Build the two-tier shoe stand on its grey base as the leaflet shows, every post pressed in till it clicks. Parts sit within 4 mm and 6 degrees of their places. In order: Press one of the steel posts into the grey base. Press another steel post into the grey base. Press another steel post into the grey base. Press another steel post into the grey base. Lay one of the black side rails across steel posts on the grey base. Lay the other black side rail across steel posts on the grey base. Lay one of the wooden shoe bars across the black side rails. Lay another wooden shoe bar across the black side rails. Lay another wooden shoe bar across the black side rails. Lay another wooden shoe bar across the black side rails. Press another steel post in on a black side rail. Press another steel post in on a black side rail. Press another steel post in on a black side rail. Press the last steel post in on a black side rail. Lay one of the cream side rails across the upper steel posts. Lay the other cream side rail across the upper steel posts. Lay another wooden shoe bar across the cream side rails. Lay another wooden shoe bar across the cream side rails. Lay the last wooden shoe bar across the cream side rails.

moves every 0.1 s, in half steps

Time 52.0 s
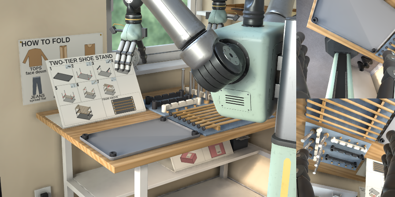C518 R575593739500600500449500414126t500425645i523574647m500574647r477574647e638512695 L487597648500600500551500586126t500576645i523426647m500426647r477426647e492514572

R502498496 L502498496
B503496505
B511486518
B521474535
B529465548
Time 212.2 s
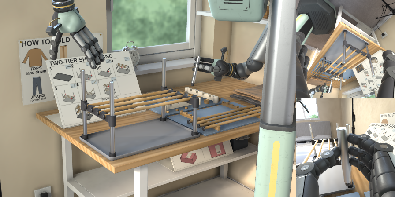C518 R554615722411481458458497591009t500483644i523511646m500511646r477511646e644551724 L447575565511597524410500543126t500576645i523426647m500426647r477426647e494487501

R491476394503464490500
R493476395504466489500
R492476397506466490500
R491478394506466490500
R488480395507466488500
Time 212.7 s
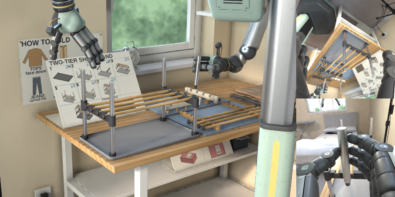C518 R551609693427491432432500573009t500483644i523510646m500511646r477511646e633536744 L447575565511597524410500543126t500576645i523426647m500426647r477426647e494487501

R486482396509464489500
R488490404508464491500
R488498416509466493500
R488504442508472498500
R492506467504482500500
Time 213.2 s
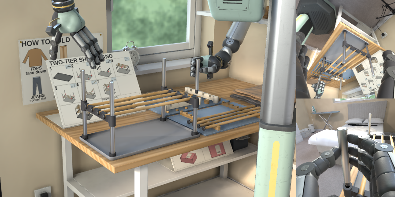C518 R548608671448499415415500552009t500483644i523510646m500511646r477511646e621535752 L447575565511597524410500543126t500576645i523426647m500426647r477426647e494487501

R496504484503490499500
R499502495
R500500500502498501500
hold
hold
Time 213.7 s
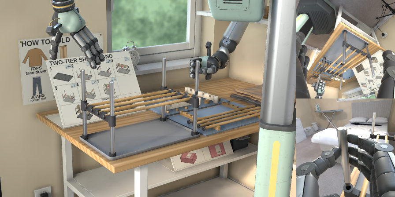C518 R548609670451500413413500549009t500483644i523510646m500511646r477511646e619536752 L447575565511597524410500543126t500576645i523426647m500426647r477426647e494487501

R501502498
R500516500
R502530501498500499500
R502534501
R500532500
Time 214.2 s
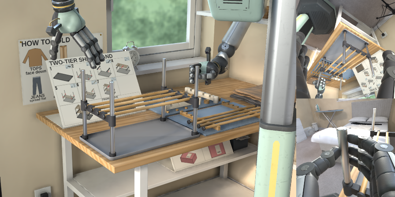C518 R547615670451500413413501549009t500483644i523510646m500511646r477511646e619541750 L447575565511597524410500543126t500576645i523426647m500426647r477426647e494487501

R501524498
R503518499500500500500
R503518502
R505514503
R505512503504500498500
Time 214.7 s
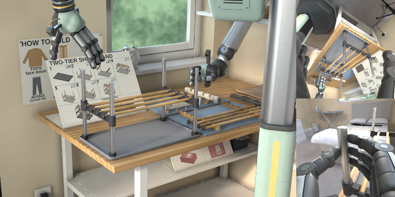C518 R547617670451498413413500549009t500484644i523511646m500511646r477511646e619544748 L447575565511597524410500543126t500576645i523426647m500426647r477426647e494487501

R504512505
hold
R505510503
hold
hold
hold
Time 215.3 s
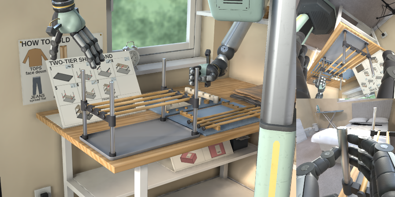C518 R547616670451499413413500549009t500483644i523511646m500511646r477511646e619544749 L447575565511597524410500543126t500576645i523426647m500426647r477426647e494487501

R504504505t500516494i500492497m500491497r500491497
R505498503t500501500i500499500m500499500r500499500
R503496502t500499500i500501500m500501500r500501500
hold
Rt500500499i500501499m500501499r500501499
R503498502t500500499
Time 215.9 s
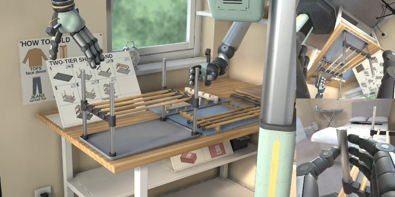C518 R547616671451500413413500549014t500481645i523512646m500512647r477513647e619542749 L447575565511597524410500543126t500576645i523426647m500426647r477426647e494487501

R511496516t500496500i500506500m500505500r500505500
R522496537502500501500t500490500i500511500m500511500r500511500
R530496562511496504500m500511500
R533500581523492512500t500494500
R524510577529490525500t500499500
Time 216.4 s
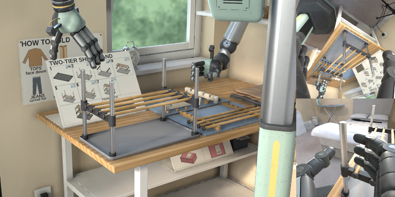C518 R553615683453506412412493546033t500472644i523522646m500523646r477523646e618532754 L447575565511597524410500543126t500576645i523426647m500426647r477426647e494487501

R510522562529488536500t500502500
R493534543529486548500r500501500
R482542526528484554500
R475544529530478551500i500501500
R473542545535472542500
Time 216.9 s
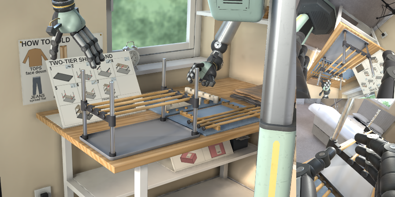C518 R551625695462513408420446526032t500474644i523524646m500524646r477524646e610536756 L447575565511597524410500543126t500576645i523426647m500426647r477426647e494487501

R472538558540468534500
R474534566545464527500
R478528571548462522500
R480524572550460518500
R484522570550460518500
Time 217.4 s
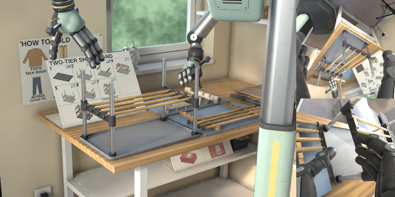C518 R545635714485544411436428475032t500474644i523524646m500524646r477524646e595535760 L447575565511597523410500543126t500576645i523426647m500426647r477426647e495487501

R484522565550462518500
R487522560551462519500
R489518554550462518500
R491516550549464520500
R493516547549464523500
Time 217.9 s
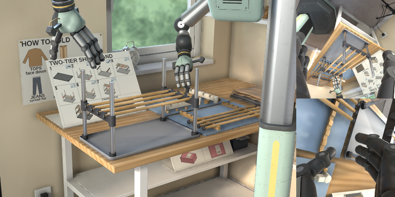C518 R542641730502578438465442426032t500474644i523524646m500524646r477524646e591529762 L447575565511597524410500543126t500576645i523426647m500426647r477426647e495487501

R492520544548462522500
R489520542543458521500
R486522543540456519500
R484526542538454518500
R484530542535450516500
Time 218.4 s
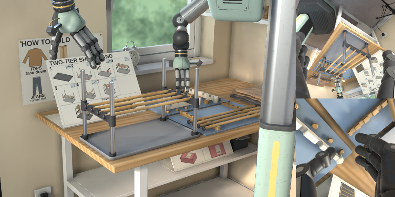C518 R538648743503596474509474404032t500474644i523524646m500524646r477524646e591527763 L447575565511597524410500543126t500576645i523426647m500426647r477426647e495487501

R488530539532446512500
R494532536529448510500
R504534533525450508500
R512528523517462506500
R515520514510474503500
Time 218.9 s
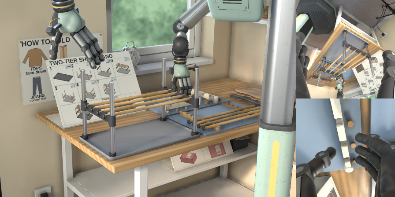C518 R537657753501600498553498415032t500474644i523524646m500524646r477524646e589531762 L447575565511597524410500543126t500576645i523426647m500426647r477426647e495487501

R511510509506488501500
hold
R501498498500500500500
hold
R501502498i500499500m500499500r500498500
R502520497t500504500i500496500m500496500r500495500
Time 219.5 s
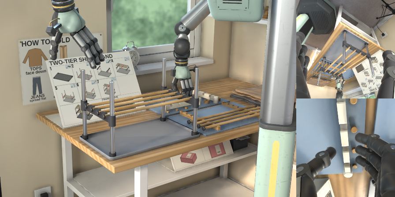C518 R539658755500600501557500418032t500474644i523524646m500524646r477524646e589531762 L447575565511597524410500543126t500576645i523426647m500426647r477426647e495487501

R502536497499500502500
R502540497i500496500m500496500r500495500
R501532498t500504500i500496500m500496500r500495500
R501518498t500504500i500496500m500496500r500495500
Ri500496500m500496500r500495500
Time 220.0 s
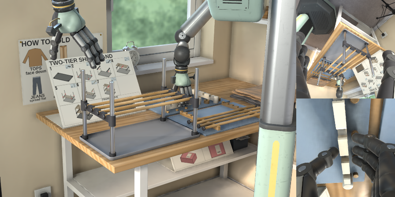C518 R538667754500600500557500418022t500479644i523519646m500519646r477517647e586537760 L447575565511597524410500543126t500576645i523426647m500426647r477426647e495487501

R503498499t500504500i500496500m500496500r500495500
Ri500496500m500496500r500495500
Rt500504500i500496500m500496500r500495500
Ri500496500m500496500r500495500
Rt500499500i500496500m500496500r500500499
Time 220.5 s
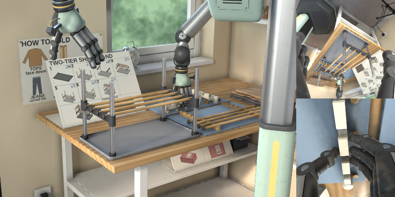C518 R539667754500600500557500418013t500483645i523513646m500513646r477512647e586537760 L447575565511597524410500543126t500576645i523426647m500426647r477426647e495487501

Ri500496500m500496500r500500499
R502496501i500496500m500495500
R502478501i500501500m500500499
R500456500t500513496i500496498m500495498r500494498
R494434494499508502500t500524489i500490495m500490495r500488495
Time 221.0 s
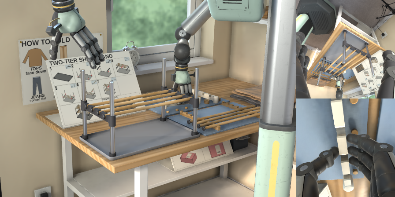C518 R539662754500600500557500418011t500481645i523511646m500511646r477511646e588534761 L447575565511597524410500543126t500576645i523426647m500426647r477426647e495487501

R489416491496516502500t500531483i500484493m500485493r500484493
R486402489495522504500m500484493
R482396487495526504500i500483493r500484493
R480392486493528503500t500527485m500483493r500483493
R480392486492528505500i500483492
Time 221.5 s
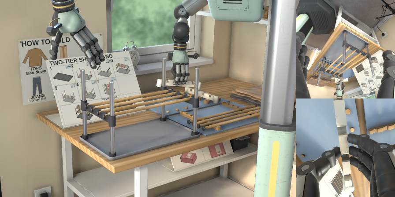C518 R534637751496600497539499408008t500485643i523510646m500510646r477511646e595520764 L447575565511597524410500543126t500576645i523426647m500426647r477426647e495487501

R480390486492528505500m500483492
R481390484493528503500
R479396473492528502500
R472406457491530504500
R464422439487532502500
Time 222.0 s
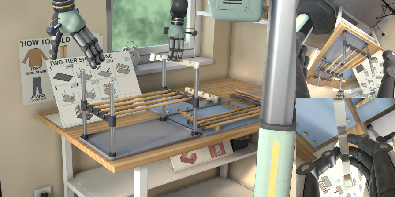C518 R527609745490599492513493401008t500485644i523510646m500510646r477510646e601509764 L447575565511597524410500543126t500576645i523426647m500426647r477426647e495487501

R460436422486532501500
R458452411484528500500
R457464404484528500500
R457472402484528500500
R457476401485526498500e428538499
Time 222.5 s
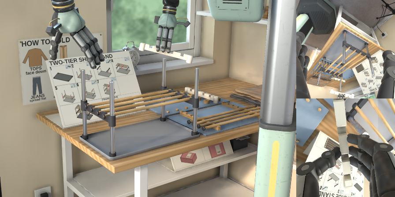C518 R515596721486597482486480403008t500485644i523510646m500510646r477510646e590516765 L447575565511597524410500543126t500576645i523426647m500426647r477426647e495487501

R454478402488526497500e414536495
R452480401488526497500e406526490
R448486404489524498500e402516485
R446486404490524497500e391502479
R443488405494526494500e376488470
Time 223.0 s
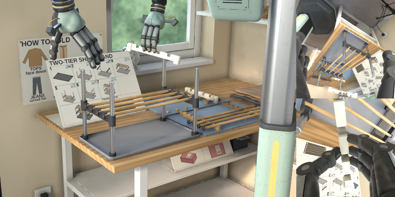C518 R501592695483595475463471412008t500485644i523510646m500510646r477510646e565522762 L447575565511597524410500543126t500576645i523426647m500426647r477426647e495487501

R442490407497526493500e372476460
R441492408499524495500e374464450
R438494409500524493500e376452439
R435496414501526491500e381450426
R432498415503526490500e384460409
